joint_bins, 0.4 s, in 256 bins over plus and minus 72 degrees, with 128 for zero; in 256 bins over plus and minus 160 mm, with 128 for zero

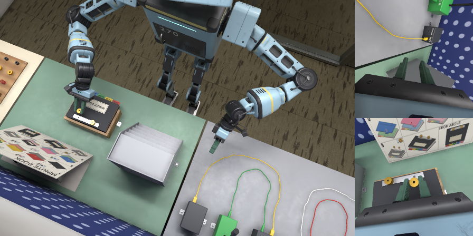R joints 53 53 -46 108 -149 62 46, 574 -318 121, 71 2 -70, 3 -100 0, 24. L joints 59 76 -57 126 37 -53 -35, 495 347 165, 73 -8 -68, 68 -8 73, 30. Torso joints 483. Base. Camera 793 277 1324, -30 -11 -95, -41 91 2

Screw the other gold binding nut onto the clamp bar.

129 127 128 127 128 128 127 0 128 128 128 128 128 128 128 71 128 128 128 128
